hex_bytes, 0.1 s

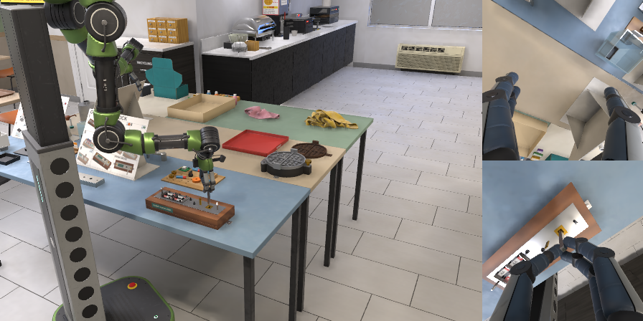R -149 769 1487, 3 100 -4, 45 -5 -89, 0, tips 0 -8 145, 12 9 147, -12 3 145. L -645 567 2328, 0 100 0, -100 0 9, 126, tips 0 75 145, 12 -74 147, -12 -74 147. Base. Camera 902, -1 40 92, 100 2 0

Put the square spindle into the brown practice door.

8037FE819800800800FFF8008008008008008008008008007FC802803800800800000800800800800800800800800800800800800
